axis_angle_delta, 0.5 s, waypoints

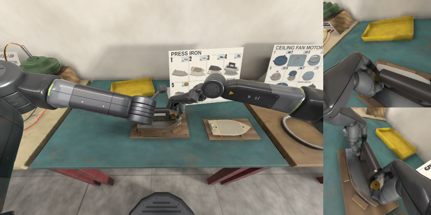R 491 -55 73, -22 19 -96, 66 75 -1, 9, tips 17 29 124, 16 64 125, 7 44 64, -10 41 57, -21 41 52. L 484 80 74, 22 -21 -95, -67 -74 1, 9, tips 14 -30 124, 15 -64 125, 6 -43 64, -10 -40 57, -21 -40 52. Base. Head 0 37. Camera 165 -1 479, 68 0 -73, 0 -100 0

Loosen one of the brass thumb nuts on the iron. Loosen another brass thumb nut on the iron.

right position: 0.0 -0.1 0.0; rotation: 0.00 0.00 -1.00 23.0; gripper: 1.5; thumb: 0.0 -0.4 0.0; index: 0.0 0.3 0.0; middle: 0.0 0.0 0.1; ring: 0.1 -0.1 0.1; little: 0.1 0.0 0.0
left position: 0.2 0.1 -0.1; rotation: 0.01 0.00 -1.00 40.5; gripper: 1.4; thumb: 0.1 0.3 0.0; index: 0.0 -0.3 0.0; middle: 0.0 0.0 0.2; ring: 0.0 0.0 0.0; little: 0.0 0.1 0.1
base: 0.0 0.0 0.0
